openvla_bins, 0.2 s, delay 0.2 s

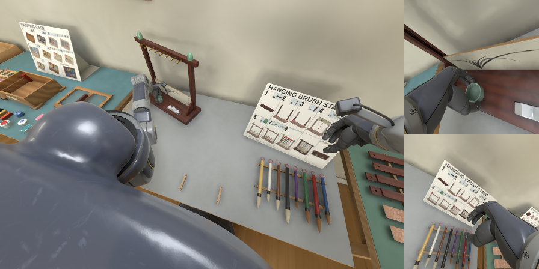R 359 25 380, -1 54 84, 55 -70 45, 28, tips 15 25 125, 24 68 126, 6 68 126, -10 40 66, -22 39 60. L -291 -241 898, 1 54 84, 4 84 -54, 46, tips 15 -16 124, 24 -77 126, 7 -77 126, -10 -43 56, -22 -42 51. Base. Head 34 57. Camera 675, 0 -54 -84

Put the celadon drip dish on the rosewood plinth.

128 128 128 128 128 128 74 128 128 128 128 128 128 128 128 128 128 128 128 128 128 128 128 128 128 128 128 128 156 128 129 128 128 127 128 128 125 128 128 128 130 128 129 130 128 128 128 128 128
